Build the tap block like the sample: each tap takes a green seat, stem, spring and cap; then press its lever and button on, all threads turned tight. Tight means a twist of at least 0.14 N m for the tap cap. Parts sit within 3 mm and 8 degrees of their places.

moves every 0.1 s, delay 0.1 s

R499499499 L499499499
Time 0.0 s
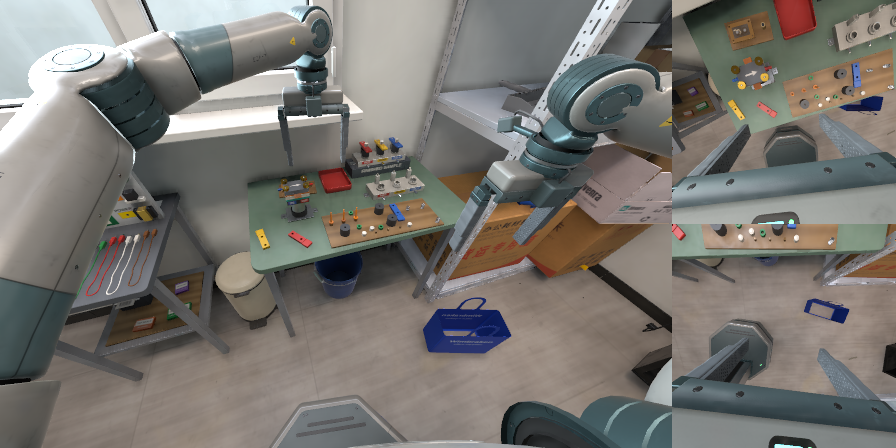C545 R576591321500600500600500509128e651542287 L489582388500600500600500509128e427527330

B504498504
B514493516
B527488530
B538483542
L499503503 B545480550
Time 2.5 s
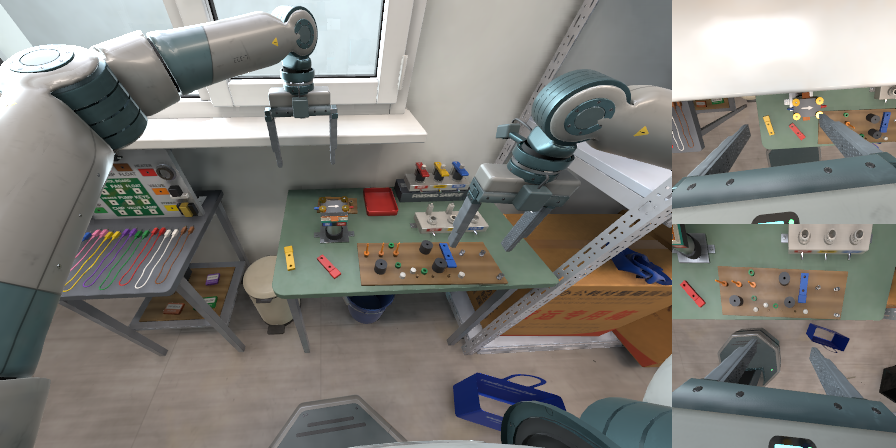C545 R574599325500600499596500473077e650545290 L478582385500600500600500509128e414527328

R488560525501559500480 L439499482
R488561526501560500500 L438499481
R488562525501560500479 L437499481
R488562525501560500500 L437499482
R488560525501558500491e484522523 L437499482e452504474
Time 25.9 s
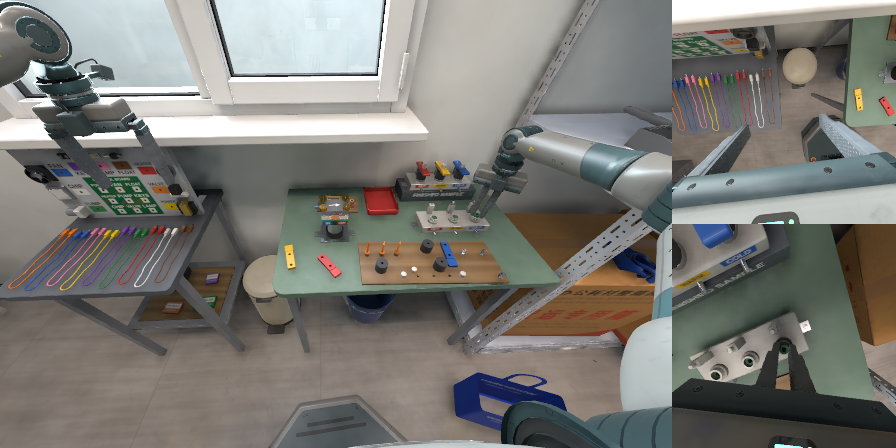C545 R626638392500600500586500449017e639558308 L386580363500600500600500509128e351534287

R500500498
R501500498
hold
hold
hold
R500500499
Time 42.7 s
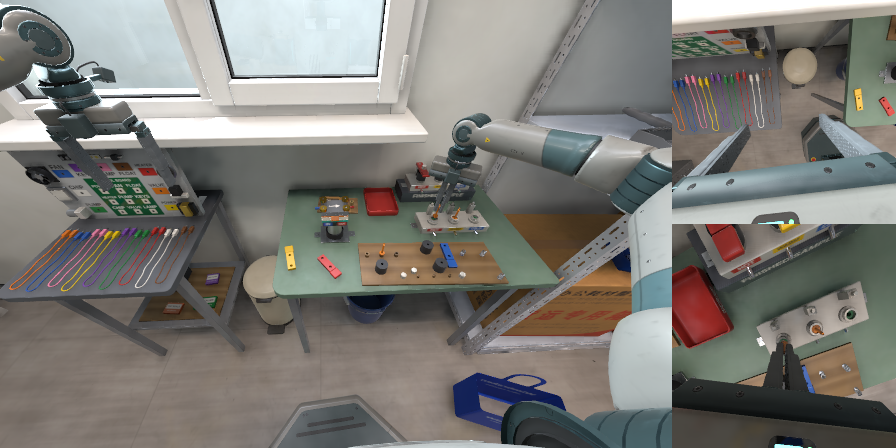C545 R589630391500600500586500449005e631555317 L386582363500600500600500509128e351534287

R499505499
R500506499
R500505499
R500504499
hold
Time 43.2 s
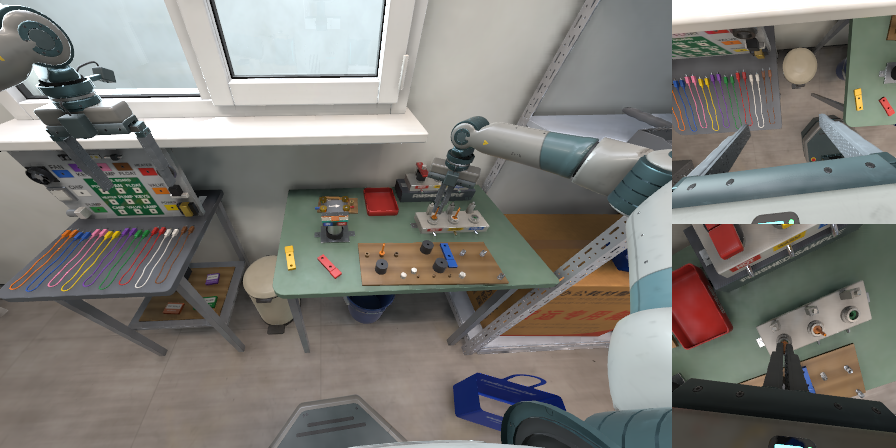C545 R588632391500600500586500449005e630555317 L386582363500600500600500509128e351534287

R500503499
R500503499
R500504499
R500503499
R500502499
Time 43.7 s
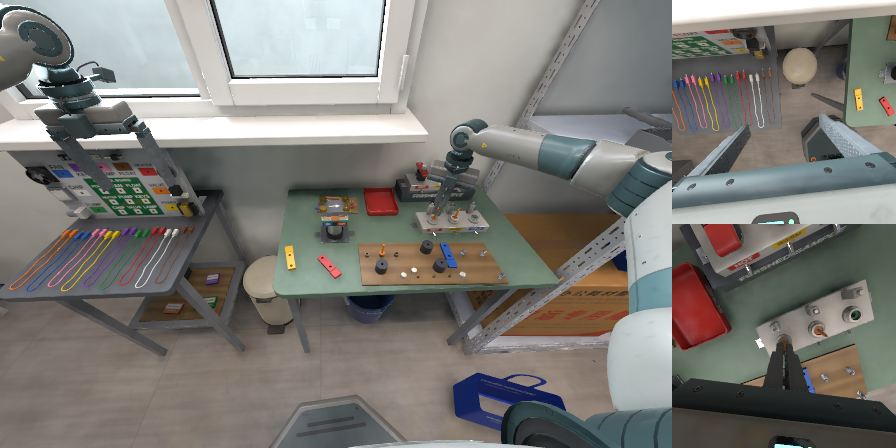C545 R588634391500600500586500449005e630556317 L386582363500600500600500509128e351534287

hold
hold
hold
R500499499500500500511
hold
hold
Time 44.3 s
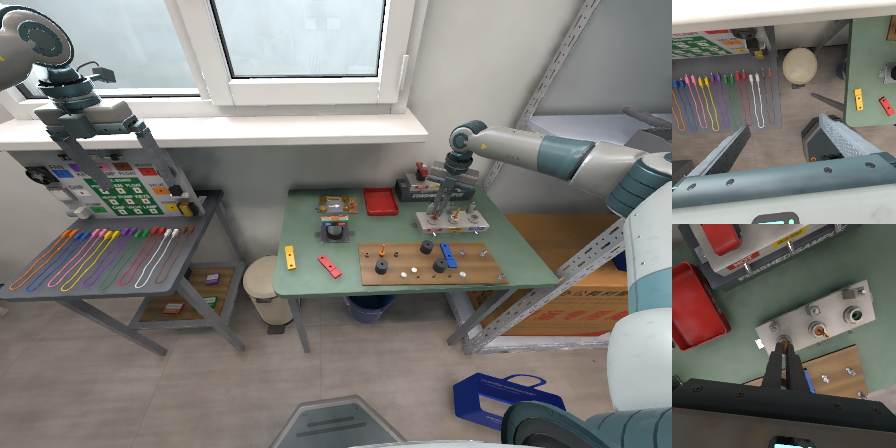C545 R589634391500600500586500449016e630557317 L386582363500600500600500509128e351534287

hold
R500496499
R500483499e499491500
R498469498e499484500
R490462492
R479465484
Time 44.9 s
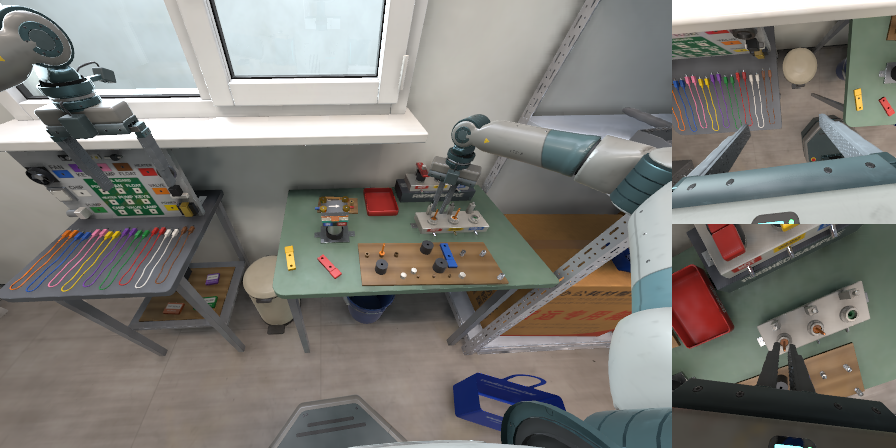C545 R588629391500600500586500449016e630554317 L386582363500600500600500509128e351534287

R463478474
R450491465
R442502460
R438506457
R437508456e482501515
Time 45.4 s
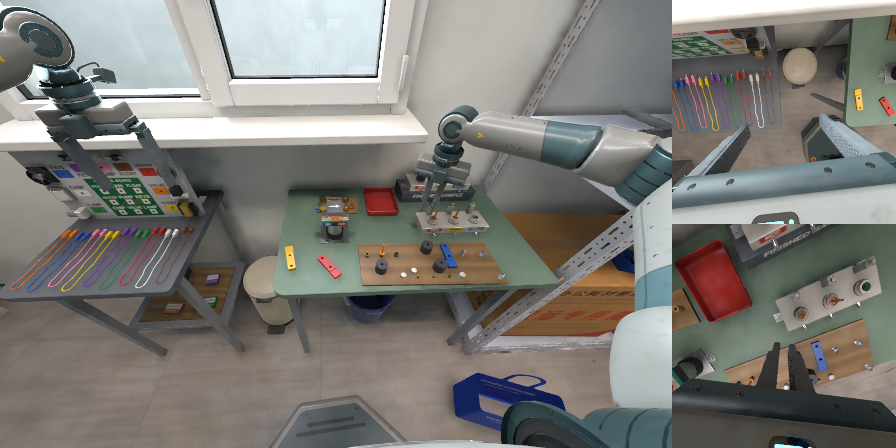C545 R568623378501600500586500449016e629551319 L386582363500600500600500509128e351534287

R437508456e479500517
R438509456e474501520
R440511458e472504521
R450515465e474507519
R464517474e478508515
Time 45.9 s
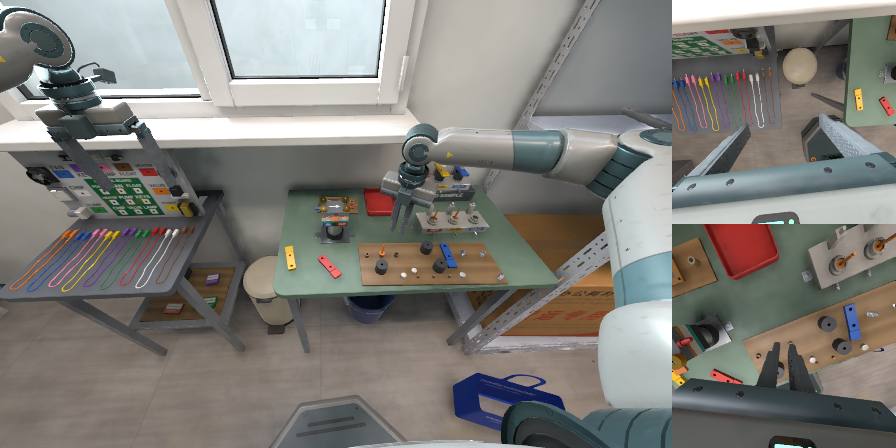C545 R545627364501600500586499449016e622551325 L386582363500600500600500509128e351535287

R480514485
hold
hold
hold
hold
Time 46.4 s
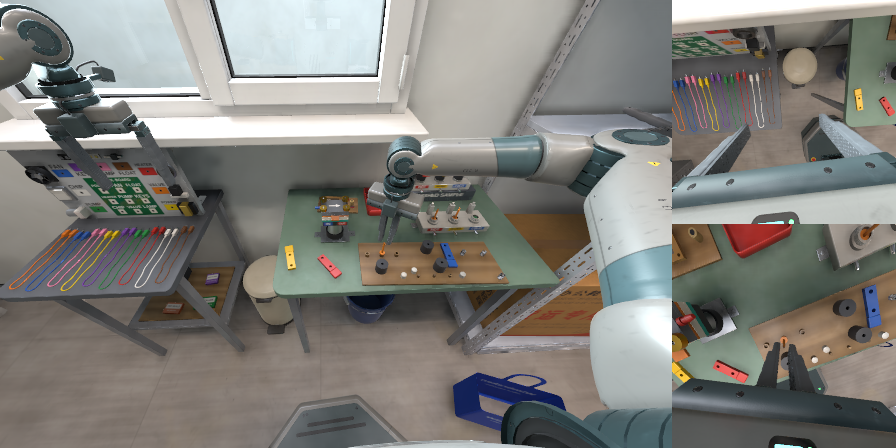C545 R538631359500600500586500449016e616552328 L386581363500600500600500509128e351534287

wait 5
R501509499
R501517499
R501523499
R501522499
R500515500
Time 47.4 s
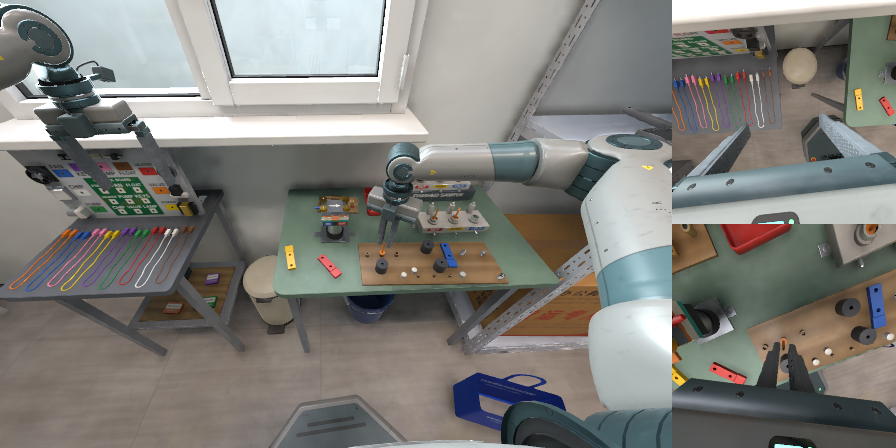C545 R538636359500600499586499449016e616556329 L386581363500600500600500509128e351534287

hold
hold
R501500499501500500484
hold
R501499499
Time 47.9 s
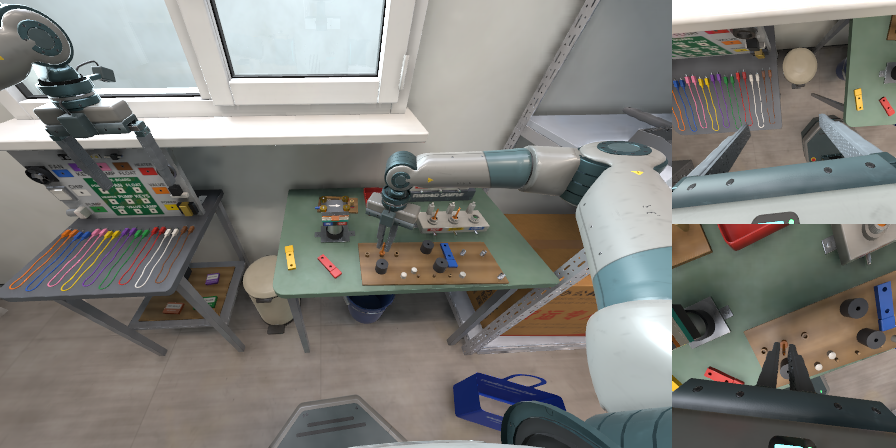C545 R538639359500600500586500449014e616557329 L386581363500600500600500509128e351534287

hold
R500499499
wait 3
R502489500
R507481502
R522478508
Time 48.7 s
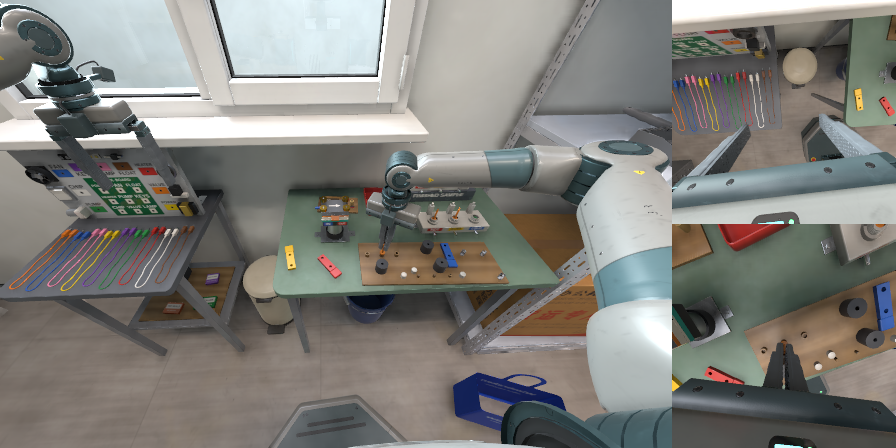C545 R539637359500600500586500449005e617556328 L386581363500600500600500509128e351534287

R538482514
R554487520e532494477
R563490524e534495474
R567492526e533496473
R568494526e530498474
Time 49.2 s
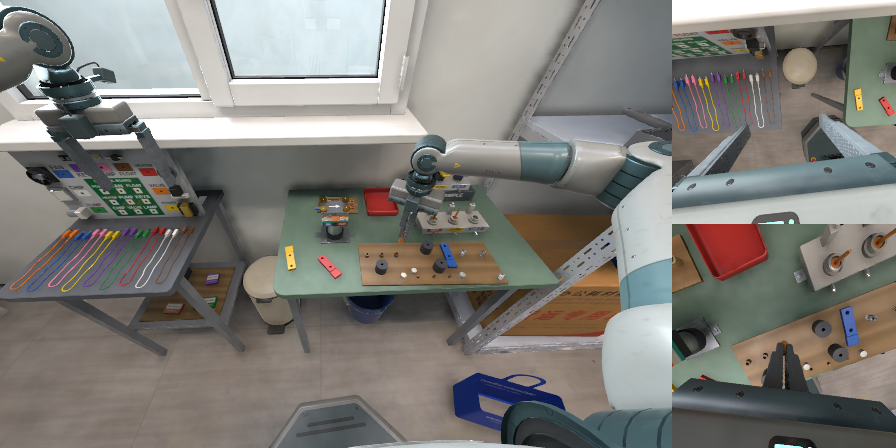C545 R556632366500600500586500449005e626554321 L386582363500600500600500509128e351534287

R568494526
R569493527
R569494527
R569494527
R568494526
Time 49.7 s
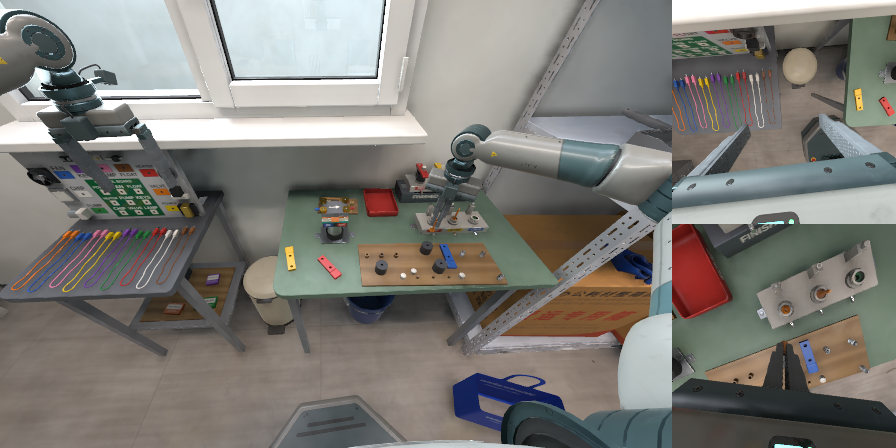C545 R584631376500600500586500449005e637554311 L386583363500600500600500509128e351535287

R568494526
R568493526
R568494526e501497498
R565495525
R559497523
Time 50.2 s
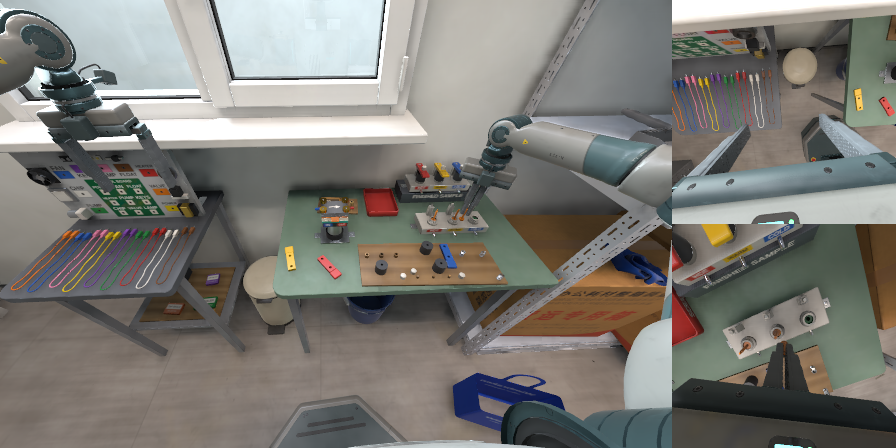C545 R612628387499600499586500449005e640554306 L386582363500600500600500509128e351534287

R543503517
R526508510
R512509505
R504505501
hold
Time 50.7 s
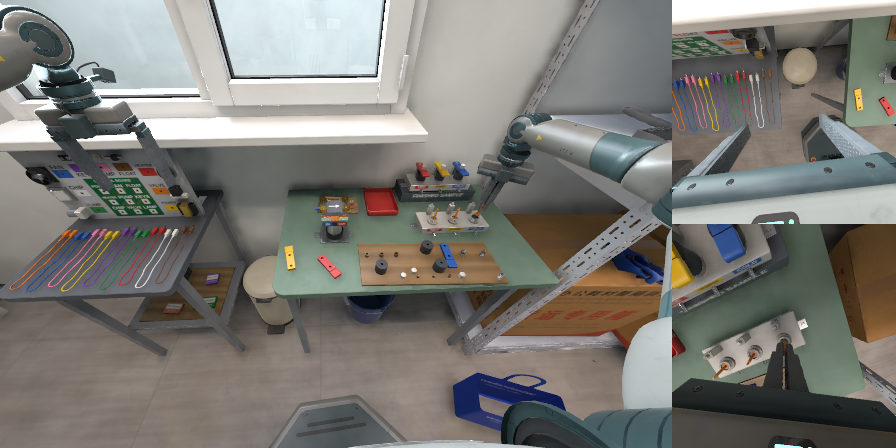C545 R626630392500600500586500449005e639555307 L386582363500600500600500509128e351534287

hold
hold
hold
hold
R498498499
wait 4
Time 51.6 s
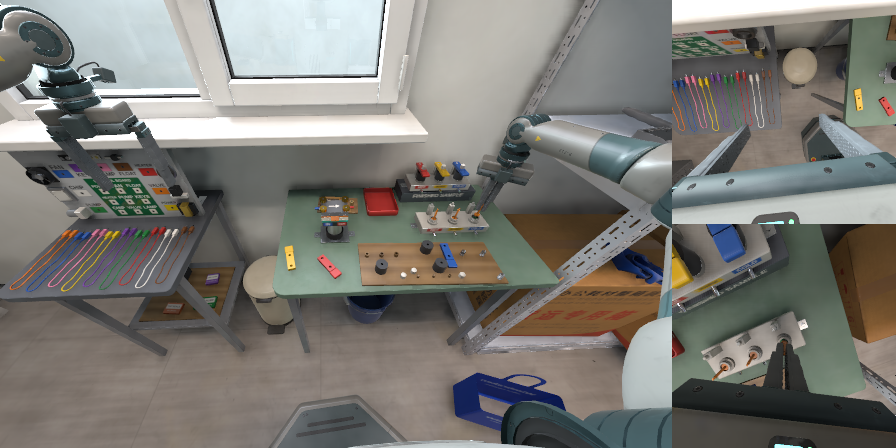C545 R626630392500600500586500449005e639555308 L386582363500600500600500509128e351534287

R500502499
R500505499
R500507499
R500505499
R500503499
R500502499
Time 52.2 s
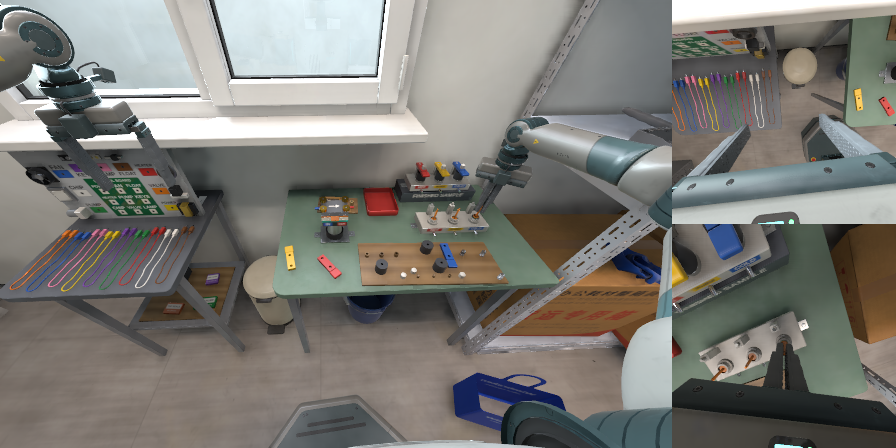C545 R626633392500600500586500449005e639556308 L386582363500600500600500509128e351534287

R500502499
R499503499
R499504499
R499504499
hold
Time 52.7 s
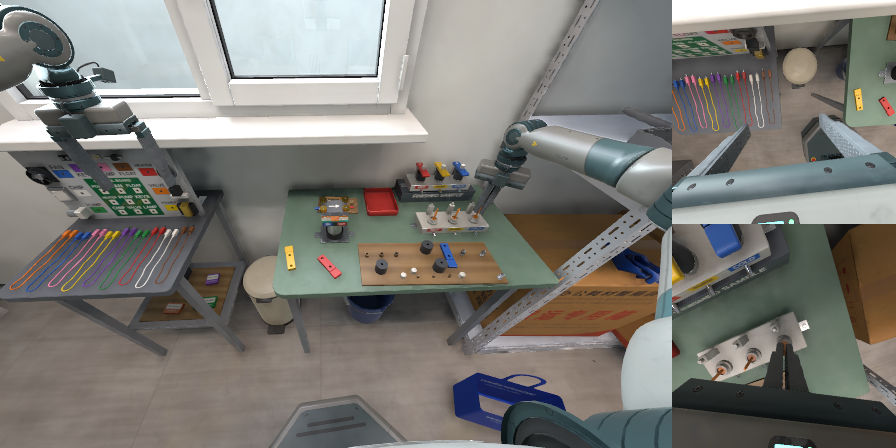C545 R626634392500600500586500449005e639556308 L386582363500600500600500509128e351534287

hold
hold
hold
R500499499500500500511
R500496499
R500484499
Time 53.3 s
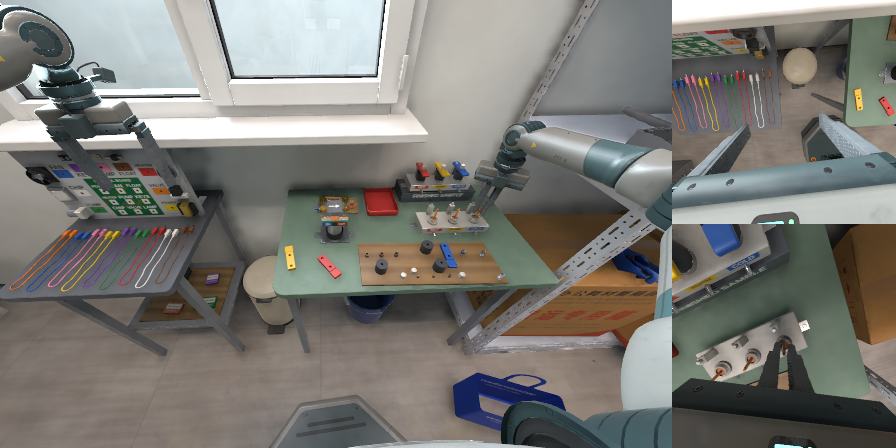C545 R626635392500600500586500449016e639557308 L386582363500600500600500509128e351534287

R500471497500500500505
R499466489
R499471478
R498487461
R497502446
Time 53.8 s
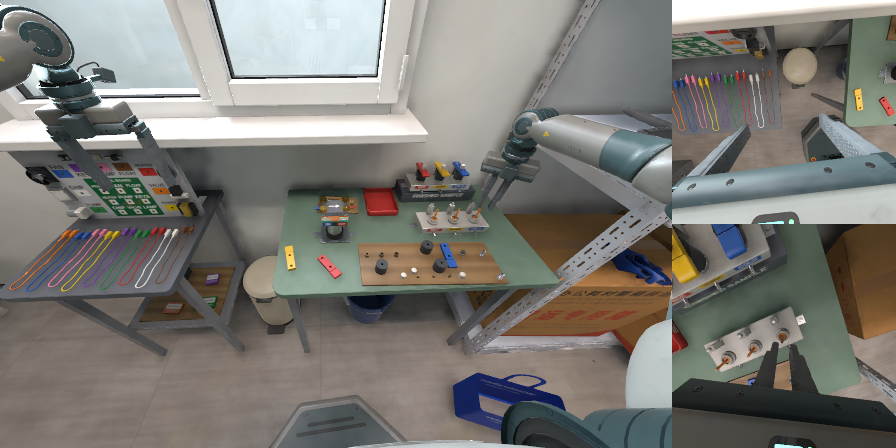C545 R626625388500600500586500449021e641553305 L386582363500600500600500509128e351534287

R497514435
R496519430500500500503
R496520427e528506446
R496521427
R495521427499500501500
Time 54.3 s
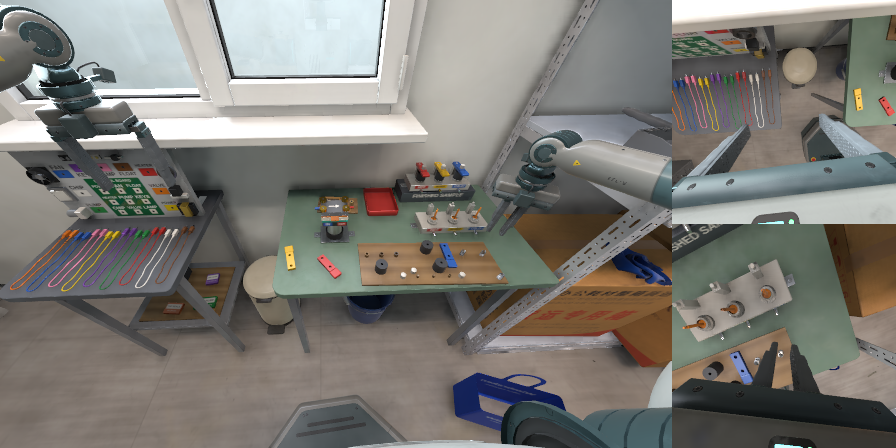C545 R624632360501600501586500449024e656556281 L386582363500600500600500509128e351534288

R496521429
R496518439
R497514452
R498508471
R498503485
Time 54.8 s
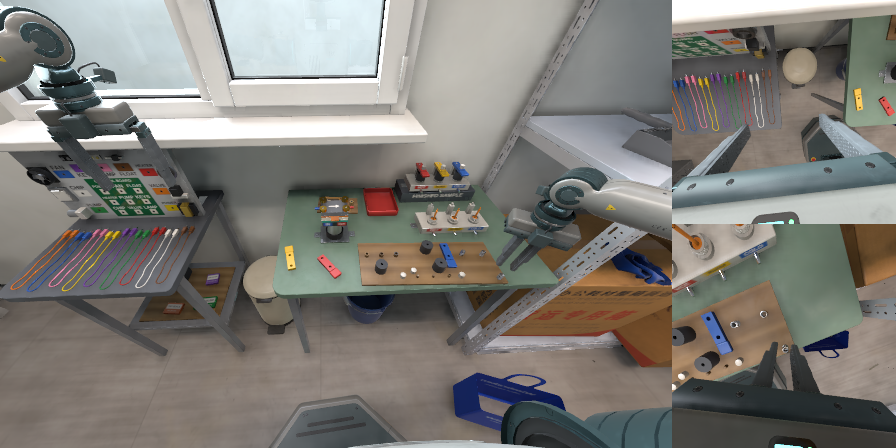C545 R622639337500600500586500449024e661558263 L386582363500600500600500509128e351534288

hold
hold
R500499499
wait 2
R500499499
hold
R501499499
hold
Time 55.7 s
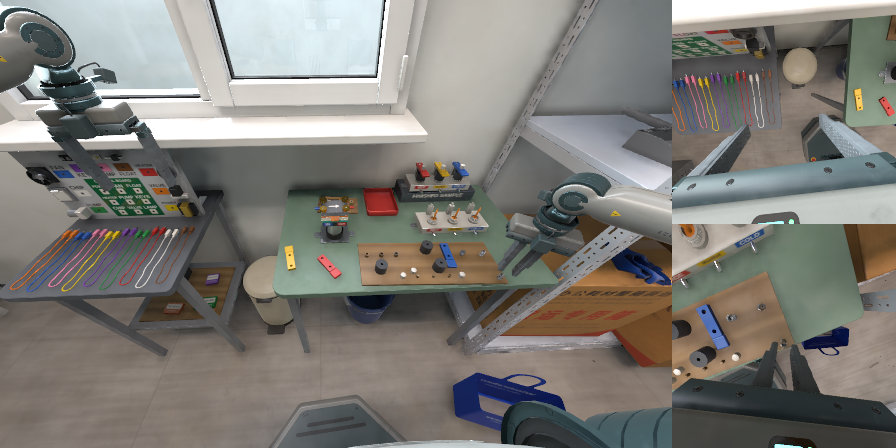C545 R622639336500600500586500449024e662558262 L386582363500600500600500509128e351534288

hold
hold
R499508500
R499516500
R499522500
R499520499
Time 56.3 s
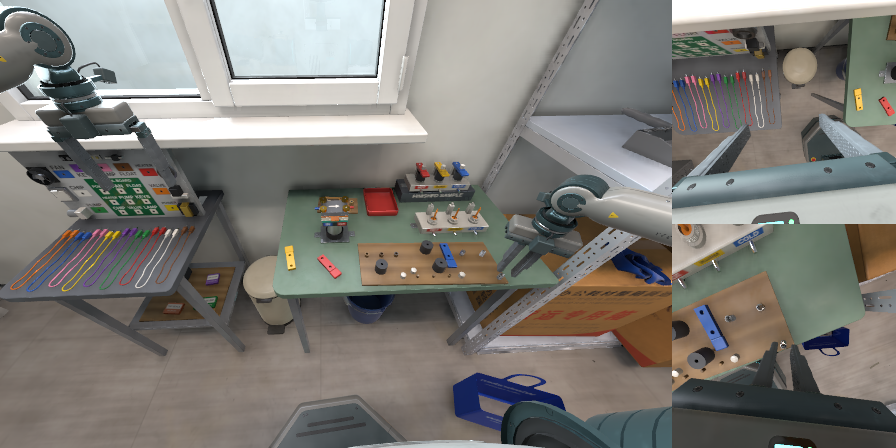C545 R622642336500600500586500449024e662559263 L386582363500600500600500509128e351534288

R499514499
hold
hold
R500499499500500500487
R500499499
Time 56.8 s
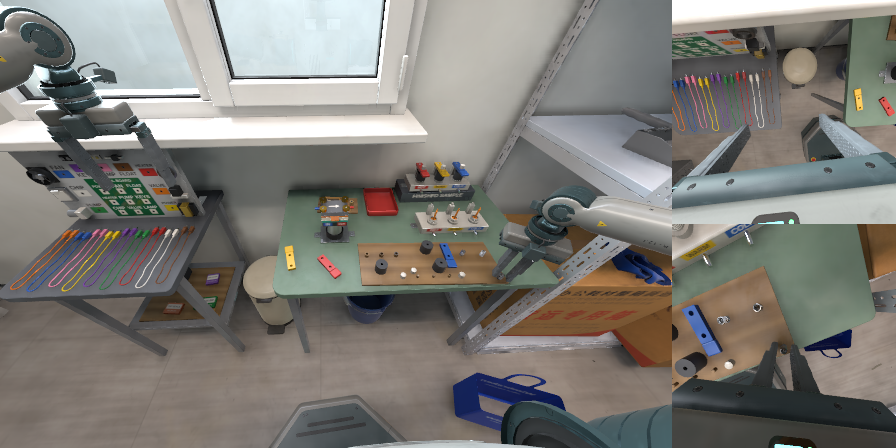C545 R622647336500600500586500449024e661559264 L386582363500600500600500509128e351534288

hold
hold
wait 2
R500488501
R500478506
R500471522
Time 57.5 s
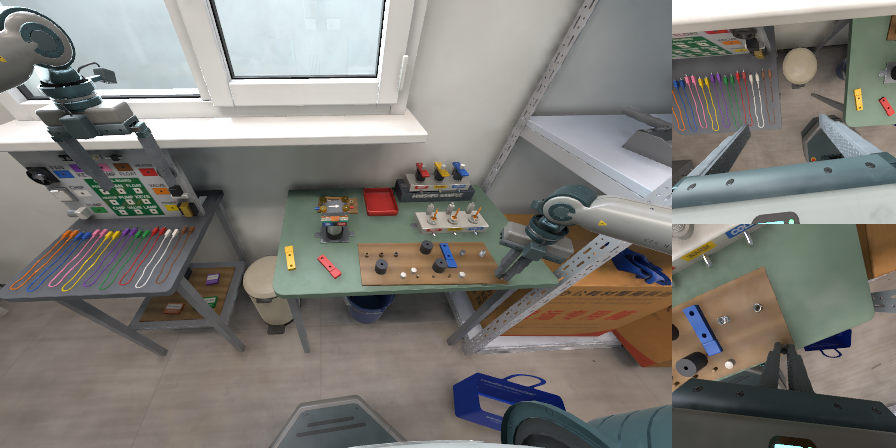C545 R622646336500600500586500449013e661559264 L386582363500600500600500509128e351534288

R501471539
R502473555e486493545
R502474563e481490552 Le501499501
R502474566
R503474567
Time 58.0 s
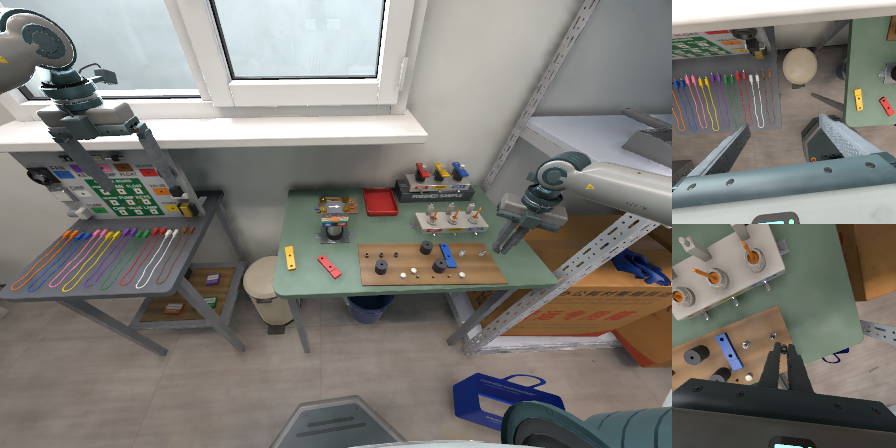C545 R623635355500600499586500449013e658558275 L386582363500600500600500509128e351534288

R503474567
R503475567
R502477565
R502480560
R501490545e469494540
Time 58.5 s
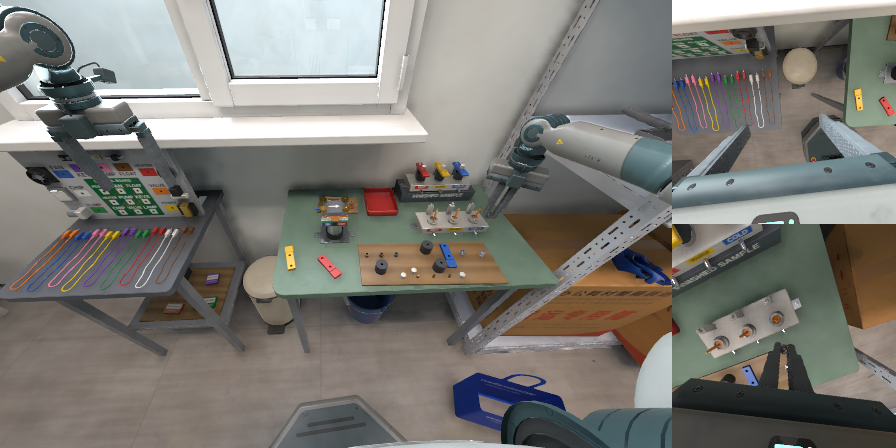C545 R625625382499600499586500449013e647554297 L386582363500600500600500509128e351534287

R501500529
R501505513
hold
hold
hold
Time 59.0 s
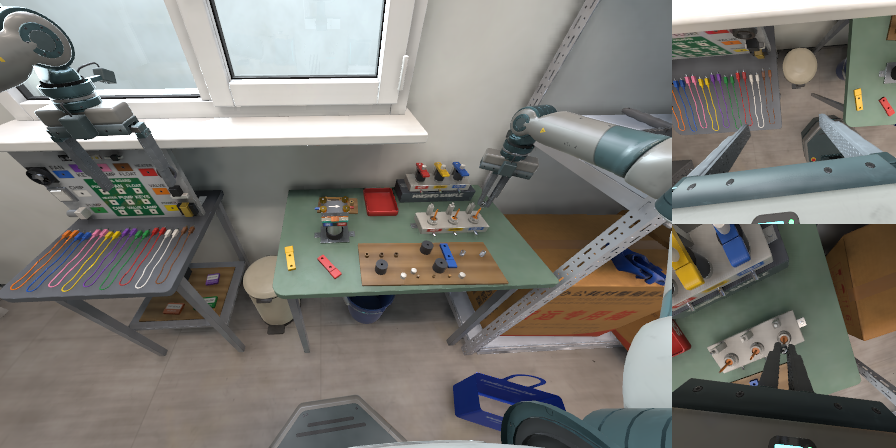C545 R626625392500600499586500449013e639553308 L386582363500600500600500509128e351534287

hold
R500505499
R500512499
R500521499
R500527499
R500529499
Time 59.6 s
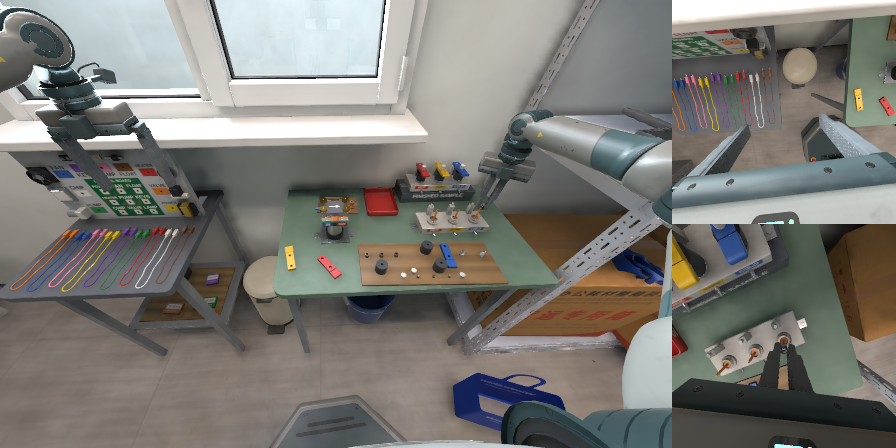C545 R626629392500600500586500449013e639554308 L386582363500600500600500509128e351534287

R500526499
R499517499
R499508499
hold
hold
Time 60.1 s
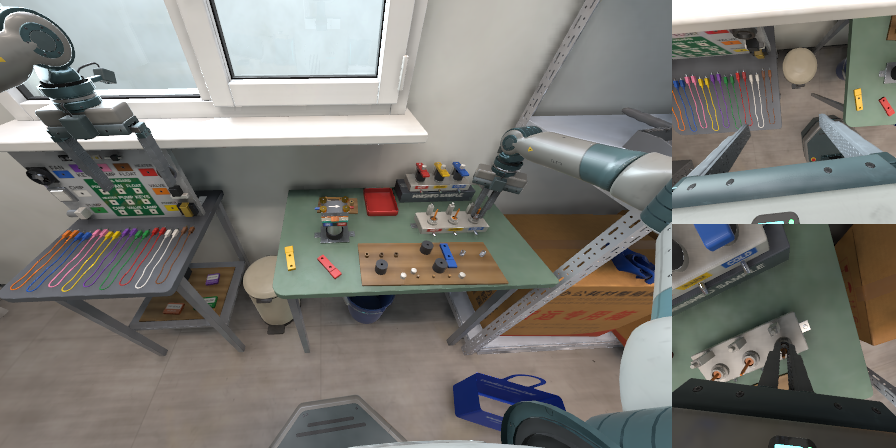C545 R626638392500600500586500449013e639558308 L386582363500600500600500509128e351534287

hold
hold
R500499499500500500509
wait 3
R500497499
R500486499
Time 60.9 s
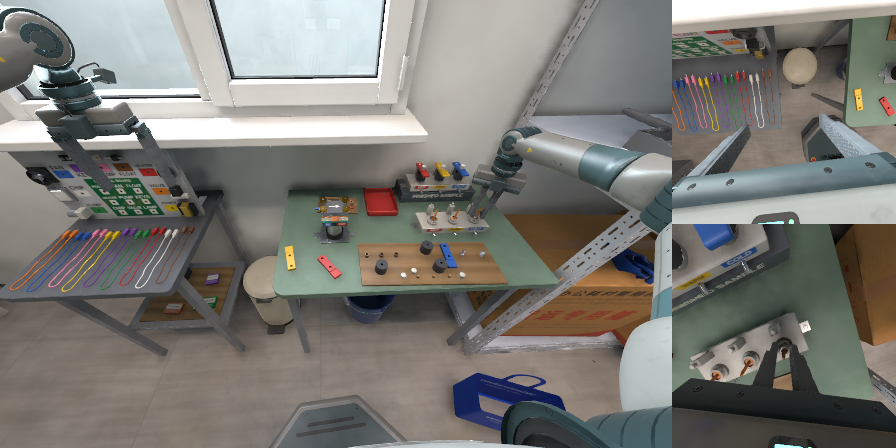C545 R626638392500600500586500449022e639558308 L386582363500600500600500509128e351534287

R499473498
R498464495
R498464488
R496478475
R494495462
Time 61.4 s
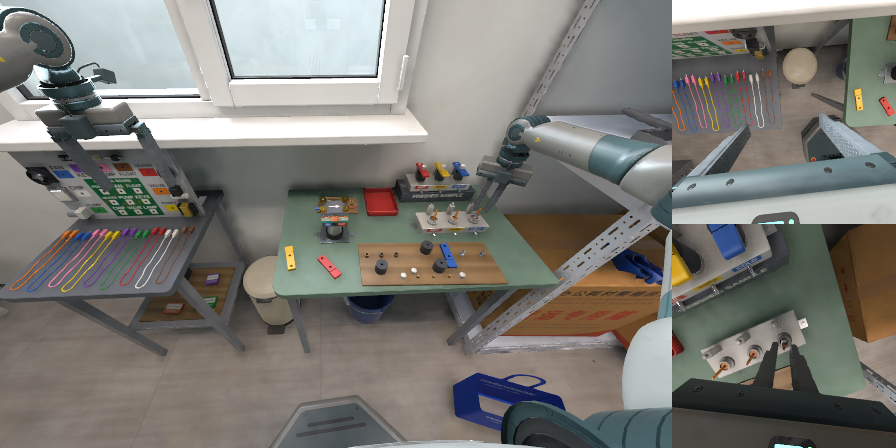C545 R626629391500600500586500449022e640555307 L386582363500600500600500509128e351534287

R492512449
R491521442
R489525439
R489526440e524506461
R490522449
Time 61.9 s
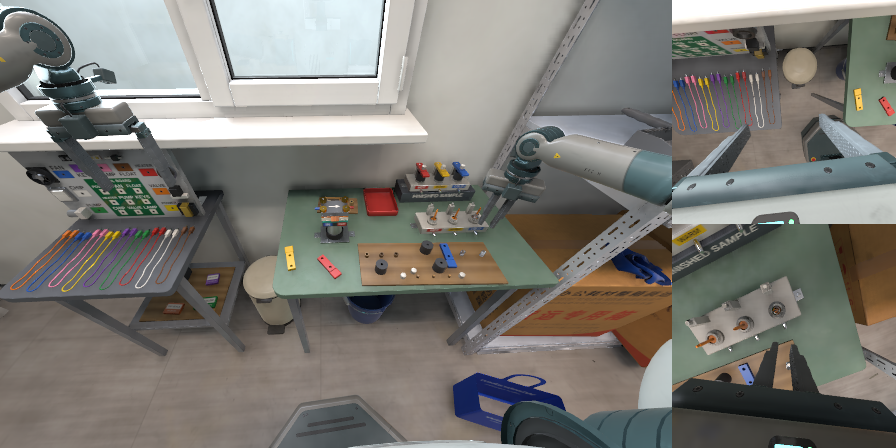C545 R622633372501600500586499449022e650556292 L386582363500600500600500509128e351534287

R492517460
R495510476
hold
hold
hold
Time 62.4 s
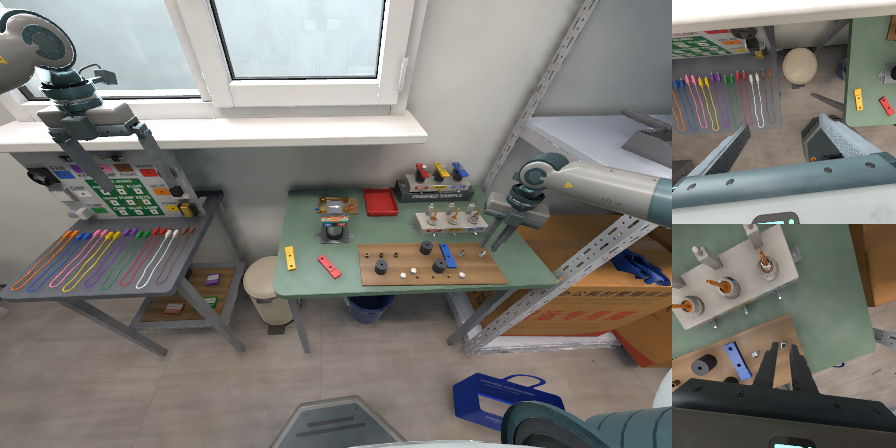C545 R619640358500600500586500449022e655558282 L386582363500600500600500509128e351534288

R500499498
hold
R500503499
R500512499
R499519499
R499521499
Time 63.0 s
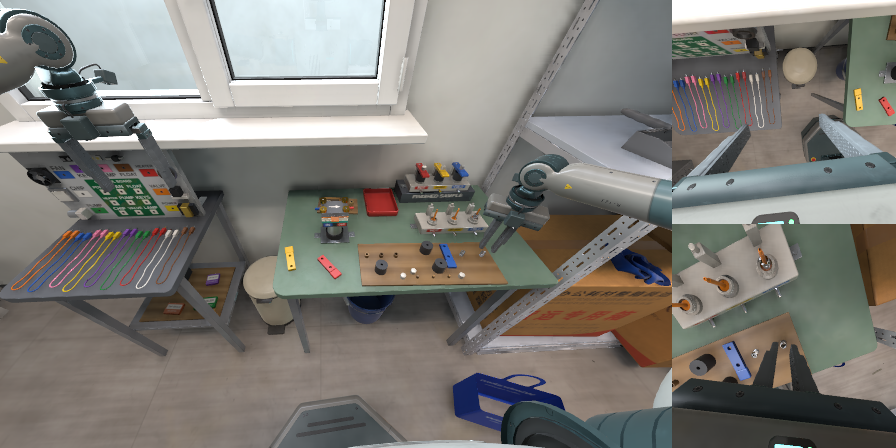C545 R619641358500600500586500449022e655558282 L386582363500600500600500509128e351534288

R500517499
hold
hold
R499500499
R499499499501500500489
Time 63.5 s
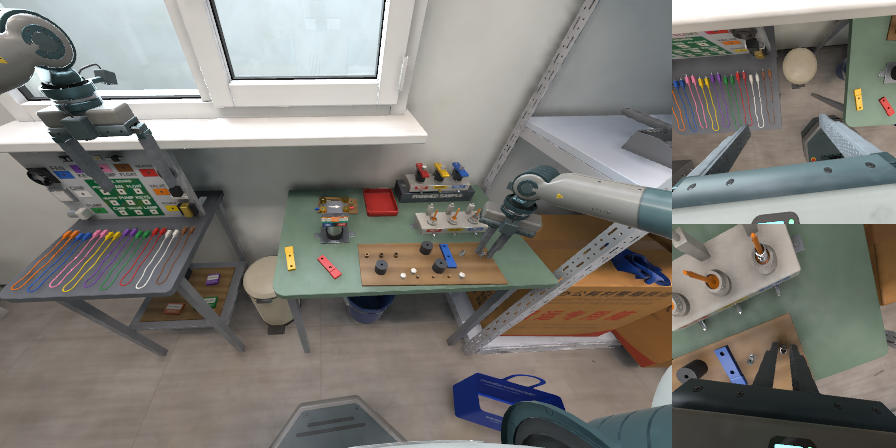C545 R619648357500600499586500449022e655560283 L386582363500600500600500509128e351534287

hold
hold
hold
hold
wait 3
R499489500
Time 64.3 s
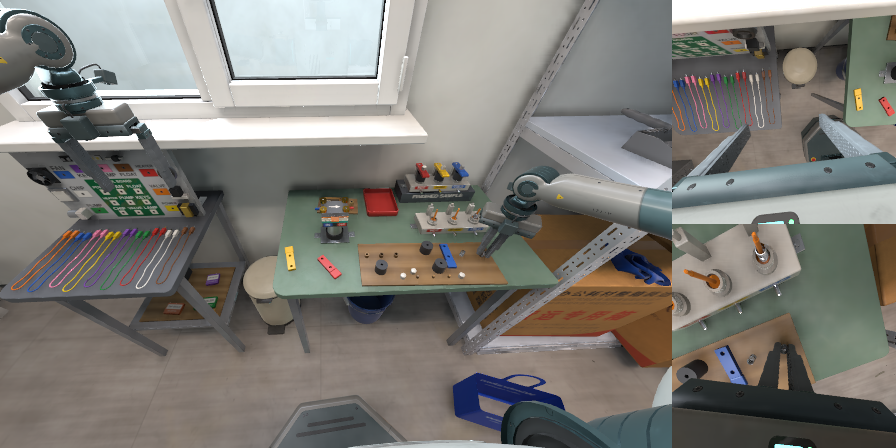C545 R619648357500600500586500449013e655560282 L386582363500600500600500509128e351534287

R498479504
R494469516
R488466530
R483464543e478488541 Le502500502
R480465549
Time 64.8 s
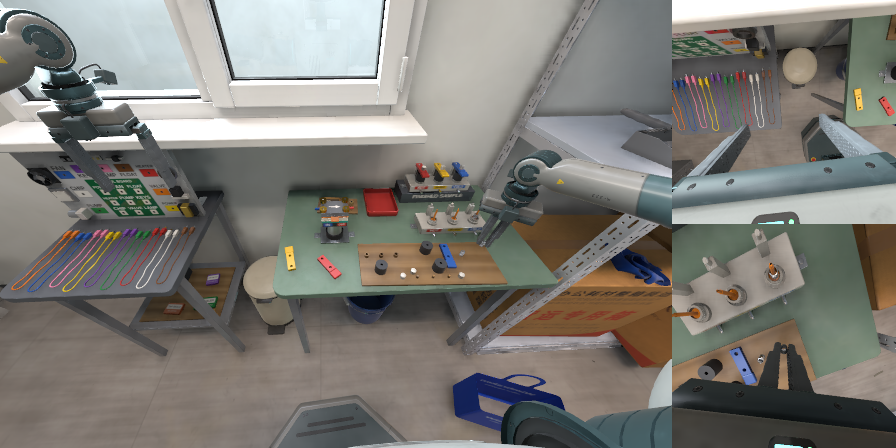C545 R616637366500600500586500449013e652558289 L386582363500600500600500509128e351534288

R480465552
R480466552
R481470549
R483476544
R487489531
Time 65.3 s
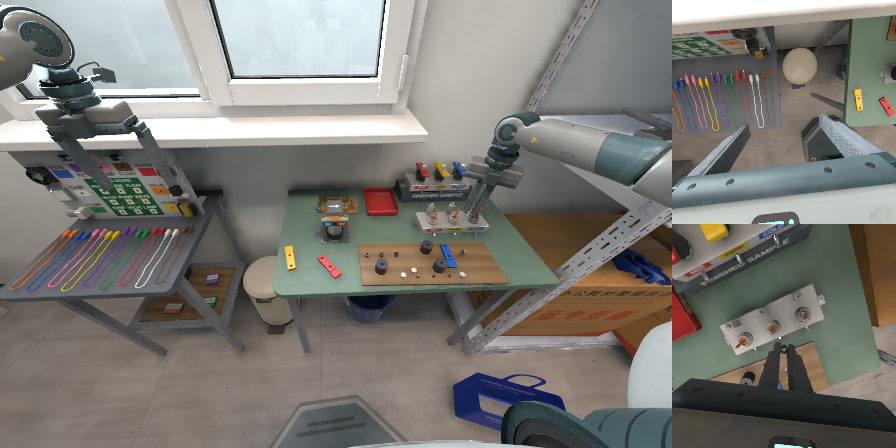C545 R609624386500600500586500449013e640552307 L386582363500600500600500509128e351533287

R492500519
R496505508
hold
hold
hold
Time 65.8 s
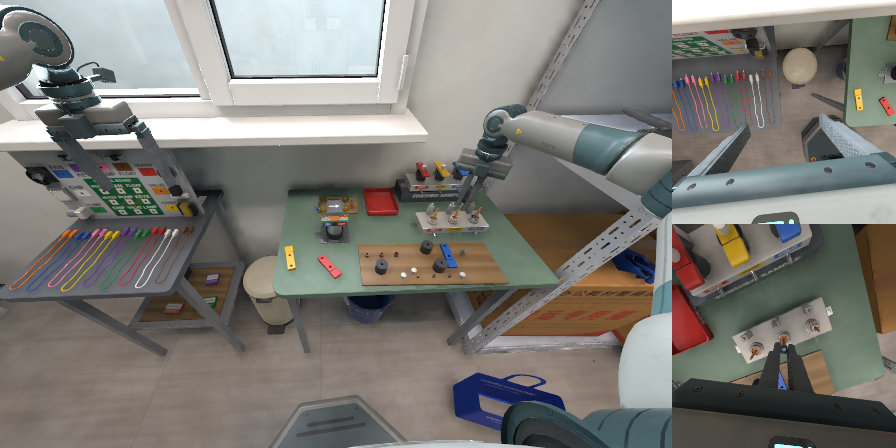C545 R607625391500600500586500449013e636553311 L386582363500600500600500509128e351533287

hold
R500506499
R500513500
R501522499
R500527499
R500529499e496511505
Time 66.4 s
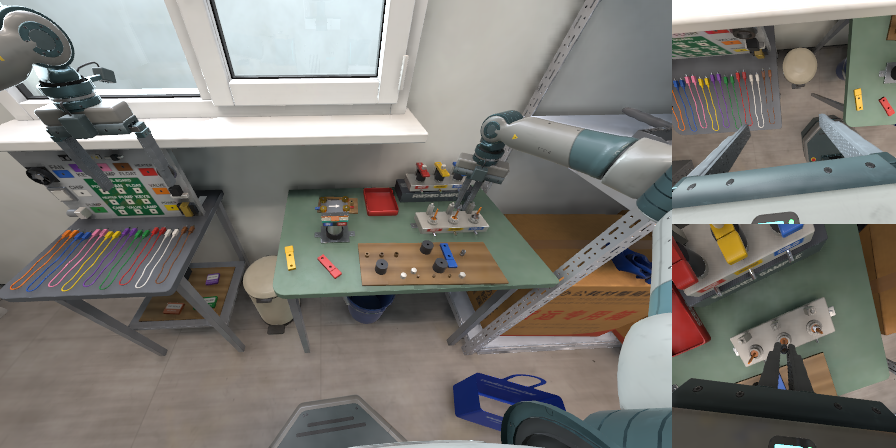C545 R607631391500600500586500449013e636555311 L386582363500600500600500509128e351533287

R500526499e496508506
R500517499
R500509499
hold
hold
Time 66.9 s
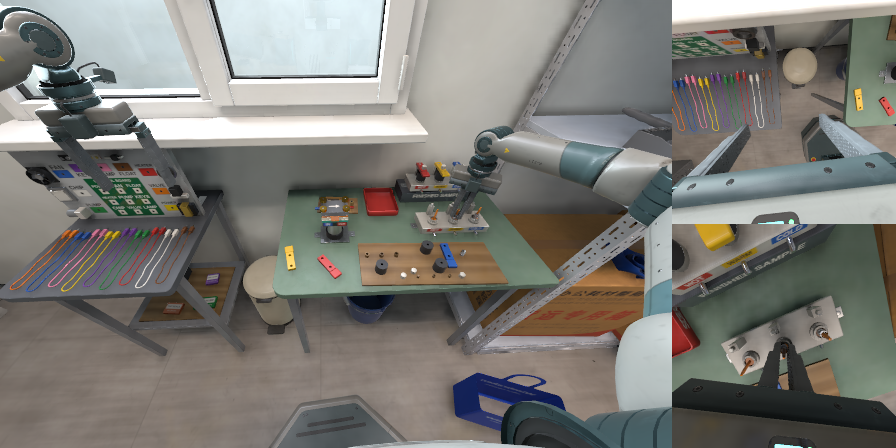C545 R607638392500600500586500449013e636557312 L386582363500600500600500509128e351534287

hold
R500499499500500500509
hold
R500496499
R500486499
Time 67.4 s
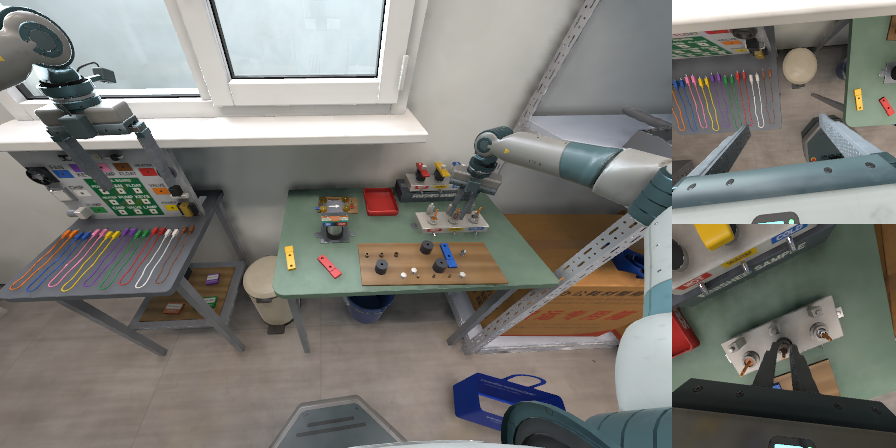C545 R607638392500600500586500449022e636557312 L386582363500600500600500509128e351533287

R500474498
R499465495
R498465489
R497478476
R497495462
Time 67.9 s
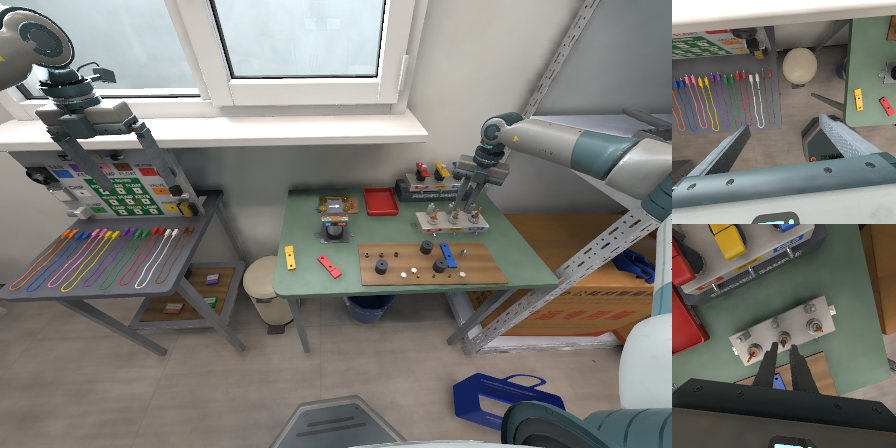C545 R607627389500600500586500449022e638553309 L386582363500600500600500509128e351533287

R496511451
R495521444
R494526441
R494526442
R494522451e517506475
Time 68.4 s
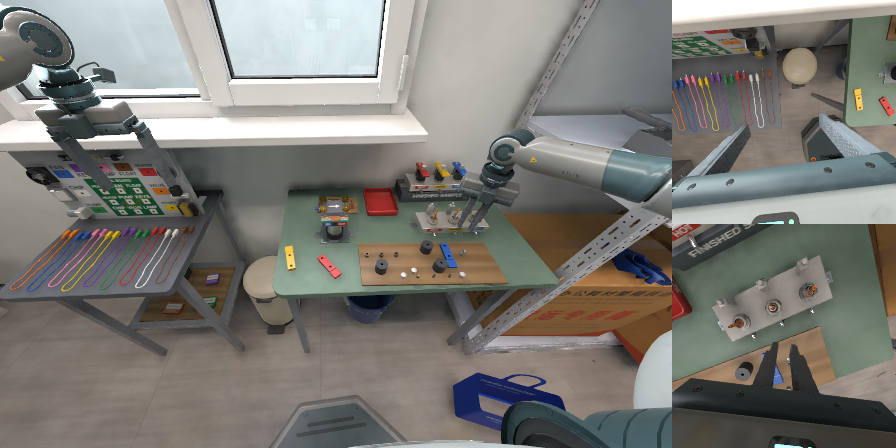C545 R605634370501600501586500449022e646555298 L386582363500600500600500509128e351534287

R496517462
R497510477
R499505488
hold
hold
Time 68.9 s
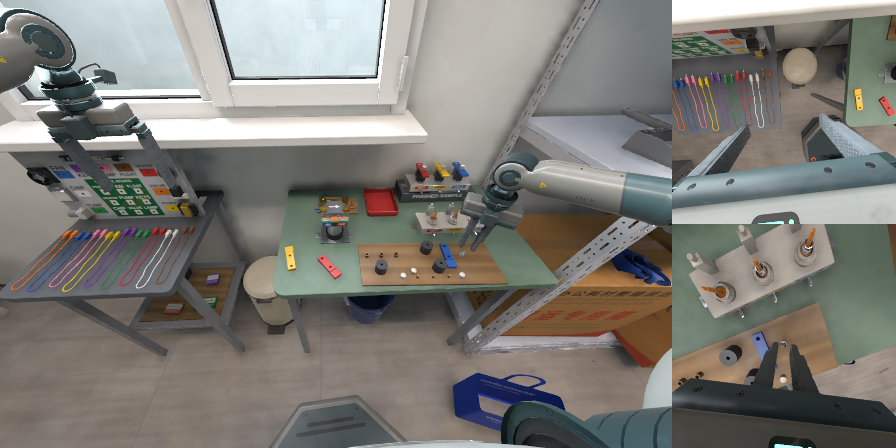C545 R603640358500600500586500449022e652558290 L386582363500600500600500509128e351534287

hold
R500507499
R499516499
R499521500
R499520500
R500513499
